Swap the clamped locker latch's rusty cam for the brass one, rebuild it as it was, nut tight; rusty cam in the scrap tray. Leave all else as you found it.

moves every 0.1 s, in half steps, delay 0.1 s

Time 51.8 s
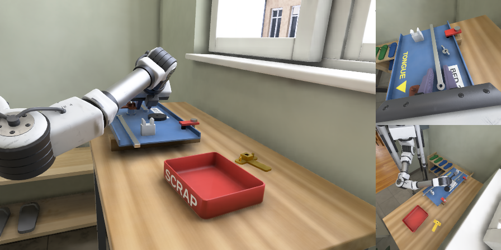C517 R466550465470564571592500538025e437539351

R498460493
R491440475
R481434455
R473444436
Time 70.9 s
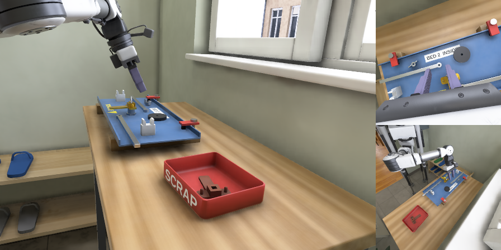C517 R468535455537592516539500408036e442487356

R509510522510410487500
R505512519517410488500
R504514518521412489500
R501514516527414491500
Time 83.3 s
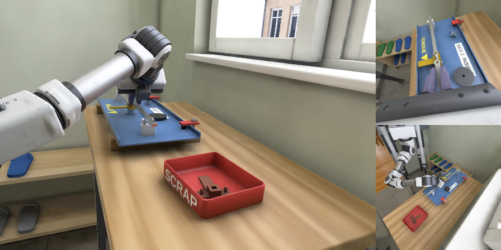C517 R465541437471565571593500538011e427535332

R500516500
R500514500
R500510500
hold
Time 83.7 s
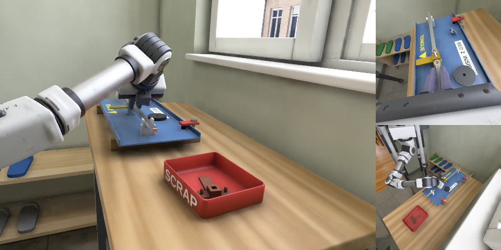C517 R465543437471565571593500538011e426537332

hold
R500504500500500500514
hold
hold
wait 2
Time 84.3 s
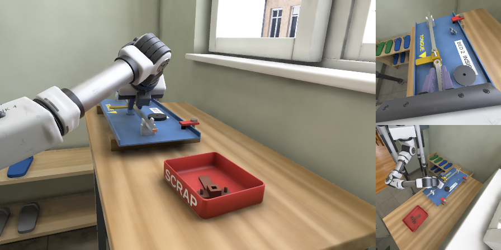C517 R465544437471565571593500538025e426537332

hold
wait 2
R503478500500500500540
R513458503500500500540
R549460512502500501540
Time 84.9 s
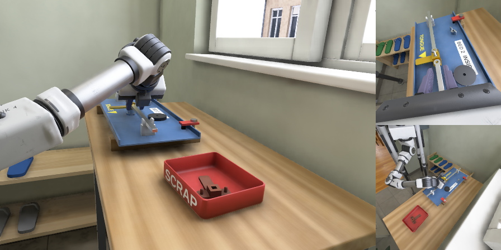C517 R465543437471564571593500538025e426536332

R580484521503498502540
R577516521506498502540
R549538512504500501532
R521540506
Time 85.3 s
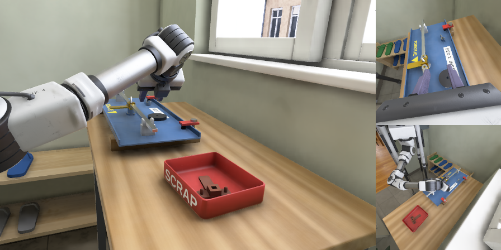C517 R477538440470563572592500539049e433532339

R506530502
R502516501
hold
hold
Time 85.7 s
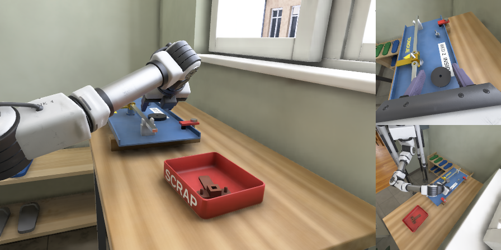C517 R480545441470562572592500538066e433535341

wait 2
R501512498
R501524498
R501528498
R501520498
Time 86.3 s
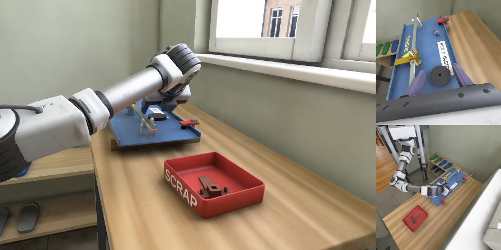C517 R480547440470562572592500538066e433536341

R500510500
R500504500
hold
hold
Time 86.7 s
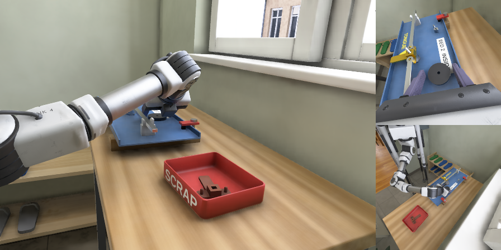C517 R480550440470562572592500538066e432537341

R500500500500500500460
R500500500500500500460
R500500500500500500460
hold
R500500500500500500460
R500500500500500500490
